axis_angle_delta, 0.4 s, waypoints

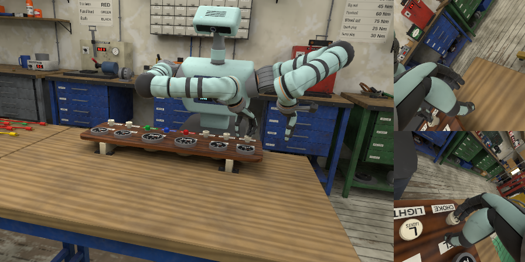R 348 153 93, -1 1 -100, -59 81 2, 34, tips 13 15 104, 20 62 104, 6 62 104. L 405 298 120, 1 0 -100, 97 -25 1, 36, tips 13 -15 104, 19 -64 105, 5 -64 105. Base. Camera 1294 146 390, -94 -17 -30, -20 98 6

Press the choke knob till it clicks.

right position: 0.2 0.0 0.7; rotation: -0.81 -0.58 -0.09 1.2; gripper: 3.7; thumb: 0.0 0.0 0.0; index: -0.1 0.3 0.2; middle: 0.0 0.3 0.2
left position: 0.3 0.1 -0.1; rotation: -0.80 0.60 -0.09 0.2; thumb: 0.0 0.0 0.0; index: 0.0 0.0 0.0; middle: 0.0 0.0 0.0
base: 0.0 0.0 0.0
